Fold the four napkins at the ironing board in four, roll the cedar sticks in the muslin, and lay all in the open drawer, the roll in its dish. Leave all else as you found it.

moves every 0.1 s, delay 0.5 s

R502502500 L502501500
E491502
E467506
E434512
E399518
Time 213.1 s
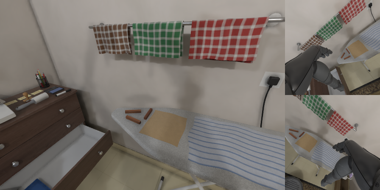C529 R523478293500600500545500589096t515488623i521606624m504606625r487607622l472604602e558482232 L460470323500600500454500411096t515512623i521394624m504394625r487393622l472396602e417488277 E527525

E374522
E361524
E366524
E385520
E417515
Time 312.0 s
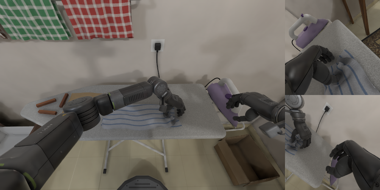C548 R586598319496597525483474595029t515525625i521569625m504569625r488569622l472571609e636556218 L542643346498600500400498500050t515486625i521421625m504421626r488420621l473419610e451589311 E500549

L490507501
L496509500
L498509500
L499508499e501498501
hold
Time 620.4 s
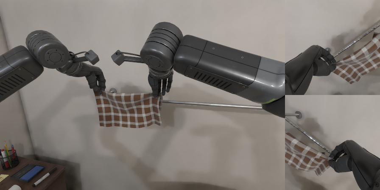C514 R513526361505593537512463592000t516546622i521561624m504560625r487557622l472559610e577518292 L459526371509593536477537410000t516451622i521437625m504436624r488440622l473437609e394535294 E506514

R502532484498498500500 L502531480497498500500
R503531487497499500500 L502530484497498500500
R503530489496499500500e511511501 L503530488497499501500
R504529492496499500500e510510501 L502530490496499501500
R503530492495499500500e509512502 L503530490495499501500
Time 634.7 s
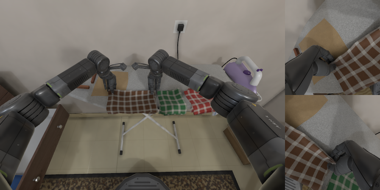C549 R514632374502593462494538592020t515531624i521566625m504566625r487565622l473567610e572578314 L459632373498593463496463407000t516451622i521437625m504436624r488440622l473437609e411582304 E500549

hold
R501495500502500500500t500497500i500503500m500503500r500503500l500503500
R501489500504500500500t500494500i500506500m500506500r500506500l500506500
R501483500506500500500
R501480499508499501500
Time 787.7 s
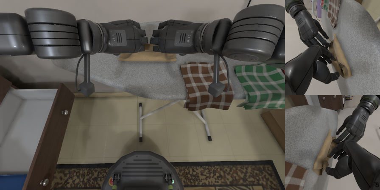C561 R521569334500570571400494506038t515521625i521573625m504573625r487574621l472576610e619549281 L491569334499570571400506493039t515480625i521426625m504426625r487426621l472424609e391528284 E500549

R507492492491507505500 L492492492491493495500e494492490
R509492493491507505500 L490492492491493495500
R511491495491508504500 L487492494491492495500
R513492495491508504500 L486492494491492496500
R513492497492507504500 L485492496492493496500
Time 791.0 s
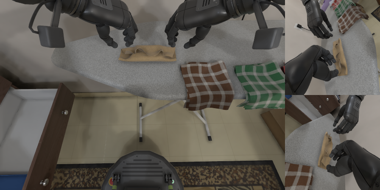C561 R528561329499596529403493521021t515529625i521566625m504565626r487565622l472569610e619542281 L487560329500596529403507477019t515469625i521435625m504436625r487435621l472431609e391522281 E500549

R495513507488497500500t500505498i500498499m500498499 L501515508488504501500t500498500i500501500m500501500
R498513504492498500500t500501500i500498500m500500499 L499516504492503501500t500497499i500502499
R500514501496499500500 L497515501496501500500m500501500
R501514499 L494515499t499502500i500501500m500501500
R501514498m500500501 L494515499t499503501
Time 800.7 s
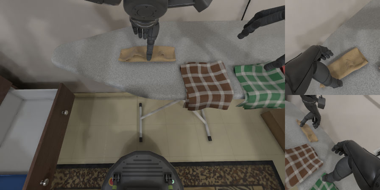C561 R570552314484596524448471581081t515498625i521595625m504595626r487595622l472595607e639546231 L506570338500600500501500400083t515502624i521404625m504404626r488403622l473405607e432501293 E500549

L498508499
L499507500
L499505500
L499504499
hold
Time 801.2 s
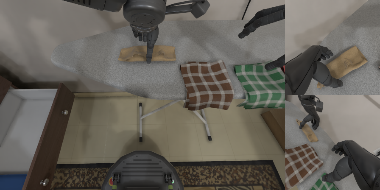C561 R570552313484596524448471581081t515498625i521595625m504595626r487595622l472595607e639545230 L506573337500600500501500400083t515502624i521404625m504404626r488403622l473405607e433502293 E500549

hold
hold
Lt500496500i500505500m500505500r500505500l500505502
hold
Lt500496500i500505500l500505502
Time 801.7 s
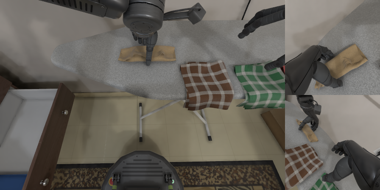C561 R570552313484596524448471581081t515498625i521595625m504595626r487595622l472595607e639545230 L506576338500600500501500400083t515502624i521404625m504404626r488403622l473405607e433503294 E500549

Lt500496500i500505500m500505500r500505500l500505501
Lt500496500i500505500m500505500r500505500
Lt500496500i500505500m500505500r500505500l499504500
Lt500496500i500505500m500505500r500505500l499504500
Lt500496500i500505500m500505500r500505500l500504500
Lt500496500i500505500m500505500r500505500l500504500
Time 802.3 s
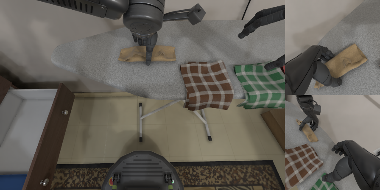C561 R570552313484596524448471581081t515498625i521595625m504595626r487595622l472595607e639545231 L506577338500600500501500400074t515498625i521409625m504409626r488408622l473410609e433503294 E500549

Lt500496500i500505500m500505500r500505500l500504500
Lt500496500i500505500m500505500r499505500l500504500
Lt500496500i500505500m500505500r499505500l500504500
Lt500496500i500505500m500506500r500505500l500504500
Lt500495500i500505500m500506500r500505500l500504500
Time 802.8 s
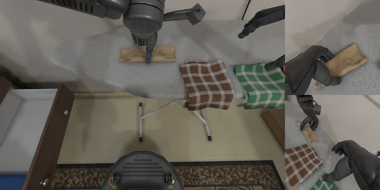C561 R570552313484596524448471581081t515498625i521595625m504595626r487595622l472595607e639545231 L506577338500600500501500400060t515492625i521417625m504417626r488416622l472418609e433503294 E500549

Li500505500m500506500r500505500l500504500
Lt500495500i500505500m500506500r500505500l500504500
Lt500499500i500506500m500507499r500505500l500504500
Li500506500m500507499r500506500l500505500
Li500507500m500502499r500506500l500505500
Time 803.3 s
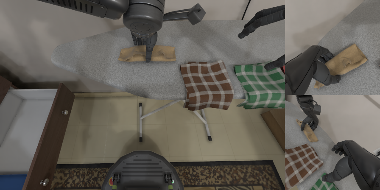C561 R570552313484596524448471581081t515498625i521595625m504595626r487595622l472595607e639545231 L506577338500600500501500400048t515487625i521425625m504424626r487423622l472424609e433503294 E500549

Lt500498499i500508499r500506500l500505500
Li500509499r500501500l500506500
Lt500497500i500509499l500506500
Li499504499r500502499l500504500
Lt500490500i499505498m500502499l501499500
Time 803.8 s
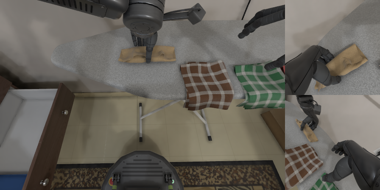C561 R570552313484596524448471581081t515498625i521595625m504595626r487595622l472595607e639545231 L506576338500600500501500400047t515491625i521429626m504429626r487430622l472430609e433503294 E500549

Lt500485500i499508498m500503500
Lt501484499m500503499
Li500509498
Li500510498m500502499
Lt500485499m500503500l500501500
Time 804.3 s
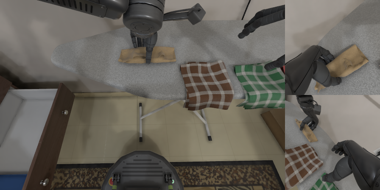C561 R570552313484596524448471581081t515498625i521595625m504595626r487595622l472595607e639545231 L506577338500600500501500400049t515494624i521432626m504429625r487432622l472438610e433503294 E500549

hold
hold
Lm500503499
hold
hold
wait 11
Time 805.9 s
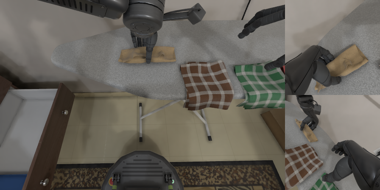C561 R570552313484596524448471581081t515498625i521595625m504595626r487595622l472595607e639545231 L506576338500600500501500400046t516492624i521431626m504431625r487432622l473437610e433503294 E500549

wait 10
L500500499
L500498499
L499496499
L499494500
L499492500501499500500
L499492499
L499492499i500508498m500504499l500502500
L499491499t501487499i500509498
L498491498
L498491497
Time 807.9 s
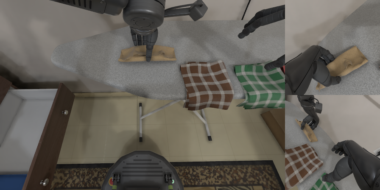C561 R570552313484596524448471581081t515498625i521595625m504595626r487595622l472595607e639546231 L506574338500600500501500400042t515489624i521433626m504432625r487434621l473437610e433502294 E500549

L497490497t501486499i499510498m500505499l500501500
L497491497
L496492497e498493494
L496494497t501485498i499511497m500506498l500501500
L497494497m500507498
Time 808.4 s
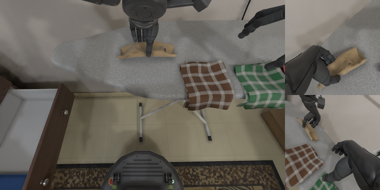C561 R570552313484596524448471581081t515498625i521595625m504595626r487595622l472595607e639545231 L506570337500600501502501400040t515488624i522434626m504431625r487434621l473438610e432501292 E500549

L497496498l500501500
hold
hold
hold
hold
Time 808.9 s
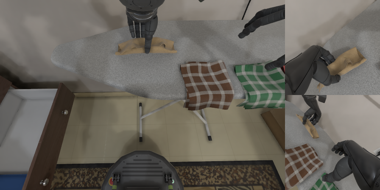C561 R570552313484596524448471581081t515498625i521595625m504595626r487595622l472595607e639545231 L505565336500600501502501400040t515487624i521434627m504431626r487434621l473440609e431498290 E500549

hold
hold
hold
hold
hold
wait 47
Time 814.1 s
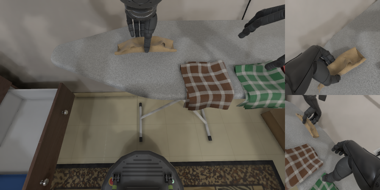C561 R570552313484596524448471581081t515498625i521595626m504595626r487595622l472595607e639545231 L505564336500600501502501400040t515487624i521434627m503431626r487434621l473440609e430498290 E500549

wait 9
Re500497500
hold
Re500499501
Re499501502
Re499501502
Re499500502
Re499500501 L499500498
Re499499501
Re499499501
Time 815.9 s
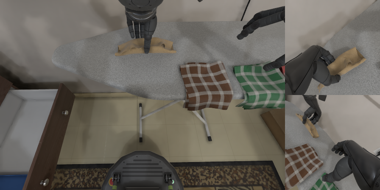C561 R570552314484596524448471581081t515498625i521595625m504595626r487595622l472595607e639545231 L505565337500600501502501400040t515487624i521434627m503431626r487434621l473440609e430498290 E500549

Re499499501
Re499500501
Re499500501
Re499500501
Re499499501
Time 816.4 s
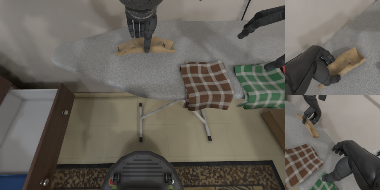C561 R570552314484596524448471581081t515498625i521595625m504595626r487595622l472595607e639546231 L505565336500600501502501400040t515487624i521434627m503431626r487434621l473440609e430498290 E500549

Re500497500
Re500496499
Re500496499
Re500497499 Le500503499
Re500496499
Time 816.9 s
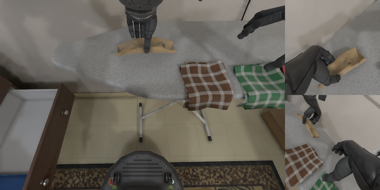C561 R570552314484596524448471581081t515498625i521595625m504595626r487595622l472595607e639546231 L505565336500600501502501400040t515487624i521434627m503431626r487434621l473440609e430498290 E500549

Re500495498
Re500493497 Le500501497
Re491446472
Re468387451
Re443345447
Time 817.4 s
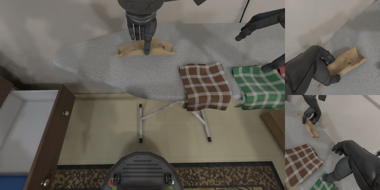C561 R570554315484596524448471581081t515498625i521595625m504595626r487595622l472595607e639545231 L505566337500600501502501400040t515487624i521434627m503431626r487434621l473440609e430499291 E500549

hold
hold
hold
hold
hold
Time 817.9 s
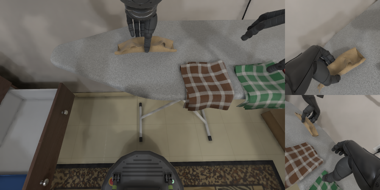C561 R572553312482596524450470582081t515498625i521595625m504595626r487595622l472595607e638536221 L505564336500600501502501400040t515487624i521434627m503431626r487434621l473440609e430497289 E500549

hold
hold
hold
hold
hold
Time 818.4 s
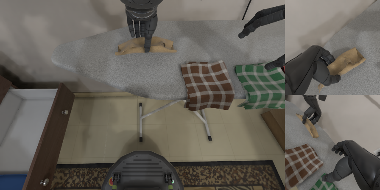C561 R570552313484596524448471581081t515498625i521595625m504595626r487595622l472595607e625504214 L505565336500600500501500400040t515487624i521434627m503431626r487434621l473440609e430498289 E500549

hold
hold
hold
hold
hold
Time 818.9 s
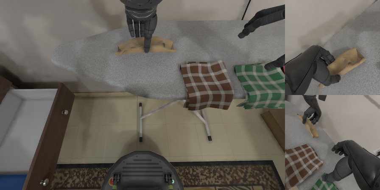C561 R570552313484596524448471581081t515498625i521595625m504595626r487595622l472595607e625504214 L505564336500600501502501400040t515487624i521434627m503431626r487434621l473440609e430498290 E500549

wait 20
B500501503
B501503512
B502506525
B503509537
B504513548
B505515558
B505518568
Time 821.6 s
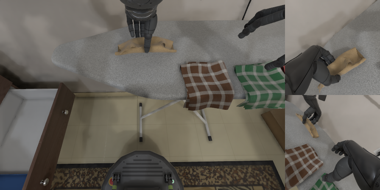C561 R570552313484596524448471581081t515498625i521595625m504595626r487595622l472595607e625504213 L505564336500600501502501400040t515487624i521434627m503431626r487434621l473440609e430498290 E500549

B505519574
B505520579
B505521581
B505522583
B505521580
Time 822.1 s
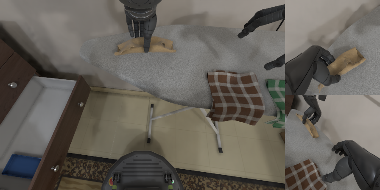C561 R570552313484596524448471581081t515498625i521595625m504595626r487595622l472595607e626503211 L504565336500600501502501400040t515487624i521434627m503431626r487434621l473440609e432498291 E500549

B505520577
B504518571
B504517565
B503515557
B502513547
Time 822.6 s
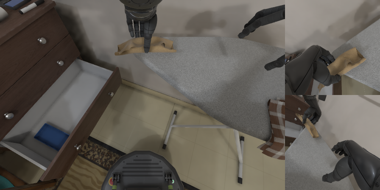C561 R570552313484596524448471581081t515498625i521595625m504595626r487595622l472595607e626503209 L504565336500600501502501400040t515487624i521434627m503431626r487434621l473440609e433498291 E500549

B501510535
B501507523
B501503511
B502499507
B504498514
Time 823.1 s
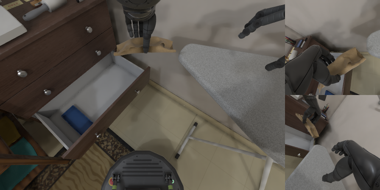C561 R569551312484596524448471581081t515498625i521595625m504595626r487595622l472595607e624503209 L504564335500600501502501400040t515487624i521434627m503431626r487434621l473440609e430497289 E500549

B506497526
B508497538
B509496548
B511496558
B512496565
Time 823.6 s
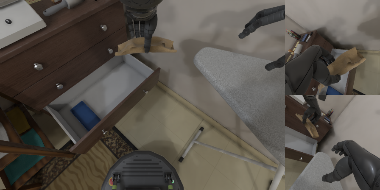C561 R570552313484596524448471581081t515498625i521595625m504595626r487595622l472595607e625504213 L505564336500600501501501400040t515487624i521434627m503431626r487434621l473440609e430497290 E500549

B514495573
B516494578
B517494581
B517494583
B517493584
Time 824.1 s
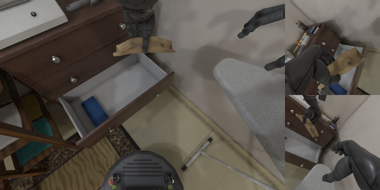C562 R568552312484596524448471581081t515498625i521595625m504595626r487595622l472595607e621502207 L503564334500600500502500400040t515487624i521434627m503431626r487434621l473440609e428497287 E500549

B516493581
B516494578
B515495574
B513496566
B511496558
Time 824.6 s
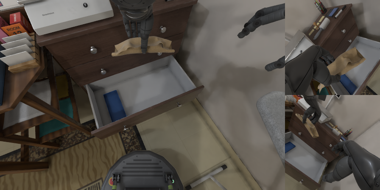C562 R567551311484596524448471581081t515498625i521595625m504595626r487595622l472595607e620501204 L502564333500600501502501400040t515487624i521434627m503431626r487434621l473440609e426496286 E500549

B510496551
B508497540
B505499527
B503501515
hold
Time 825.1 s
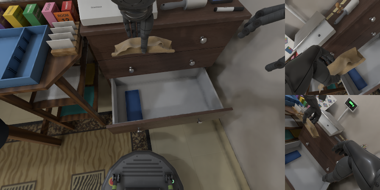C562 R567551311484596524448471581081t515498625i521595625m504595626r487595622l472595607e620501205 L502564333500600500501500400040t515487624i521434627m503431626r487434621l473440609e426496286 E500549

hold
hold
hold
hold
hold
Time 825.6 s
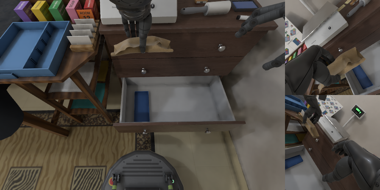C561 R566551312484596524448471580081t515498625i521595625m504595626r487595622l472595607e618500213 L500564335500600501501501400040t515487624i521434627m503431626r487434621l473440609e422497288 E500549

R497501500500500500500 B500500500
R497505501e516527501 L499505499e511512511
R498513502499500500500e523547505 L499513500499500500500e507531522
R498521503e526565507 L498523501e504549529
R497527503e524572508 L498529501e505557532
R497528502e520570508 L499530500500500500500e508557530
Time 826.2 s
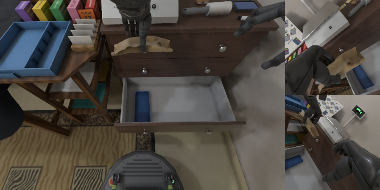C561 R566552313484596524448471581081t515498625i521595625m504595626r487595622l472595607e619500214 L501564336500600501502501400040t515487624i521434627m503431626r487434621l473440609e422497288 E500549

R497525502e515561506 L499526500e511548526
R497522502e510553504 L499523500e513541522
R496519501499500500500e506547502 L499520499e514537520
R496520501e504546502 L499522499e515540521
R496521501e503546501 L499522499e516541522
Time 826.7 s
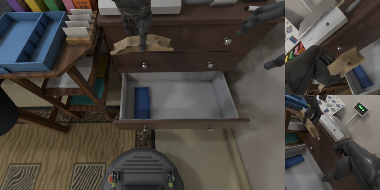C564 R566552309484596523448472581081t515498625i521595625m504595626r487595622l472595607e626509213 L501564332500600499502499400040t515487624i521434627m503431626r487434621l473440609e419507293 E500549

R497521500e503547500 L499522498e517544523
R497519499e502545499 L499520498e518543523
R497515499501500499500e501543499 L499516497e520543522
R496511499e500542500 L499511497501500500500e523540522
R496502498501500500500e501530499 L499502497e523527516
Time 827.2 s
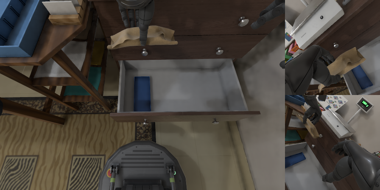C569 R566548300484596522448472581081t515498625i521595625m504595626r487595622l472595607e630517208 L501561322500600500502500400040t515487624i521434627m503431626r487434621l473440609e418515294 E500549

R503501500500500500500 L502516501498500500500e512500503
R502504503 Le507503503
L496519506497500500500
R501501502
hold
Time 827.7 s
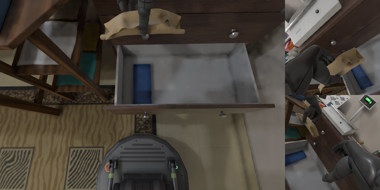C574 R566541290485596523448473581081t515498625i521595625m504595626r487595622l472595607e631518200 L501550311500600502502502400040t515487624i521434627m503431626r487434621l473440609e421519292 E500549

R496499500e497497492 L499502499
Re494490489
Re492487487 L499500498500500500500
hold
hold
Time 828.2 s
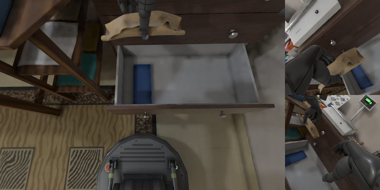C573 R567542290485596523448473581081t515498625i521595625m504595626r487595622l472595607e631519200 L502554312500600500501500400040t515487624i521434627m503431626r487434621l473440609e420520293 E500549

hold
hold
hold
R497497500 L498498499e514499503
R497488499501500500500e509509502 L499489498501500500500e518502503
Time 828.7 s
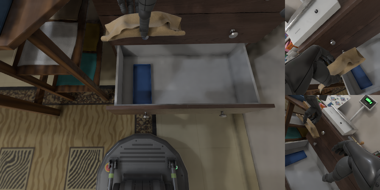C573 R566541290485596523448473581081t515498625i521595625m504595626r487595622l472595607e628513196 L502554312500600500501500400040t515487624i521434627m503431626r487434621l473440609e420520293 E500549

R496478498e514506506 L499478497e520500501
R496471499501500500500e514501510 L500472497501500500500e521496498
R495472500e511495510 L499473498e521495496
R495475502e509494509 L498477500e520495495
R495478503e507493508 L498480500e520495494
R494482504e506494507 L499485501499500500500e520498494
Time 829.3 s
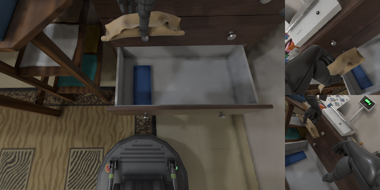C572 R566541291484596524448472581081t515498625i521595625m504595626r487595622l472595607e629516199 L501554314500600501501501400040t515487624i521434627m503431626r487434621l473440609e421524295 E500549

R494488505499499500500e504491503 L499492501e521503493
R494496505e501492499 L499501501499500500500e520510497
R493500505e500492494 Le518508501
Re499493491 L498504501
R494497502
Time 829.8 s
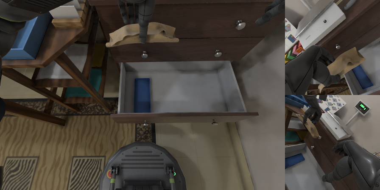C567 R566546301484596524448471581081t515498625i521595625m504595626r487595622l472595607e634532217 L501558324500600501502501400040t515487624i521434627m503431626r487434621l473440609e424540302 E500549

hold
hold
R493496505499500499500t500502500i500496500m500497500r500496500l500496502e501511510 L499504497500502500500
R493493509498502499500t500508500i500491500m500491500r500491500l500490502 L499507495500505500500e505494501
R494491513497503499500t500510500i500488500m500488500r500488500l500488502e496537543 L498511494500508500500e500492500
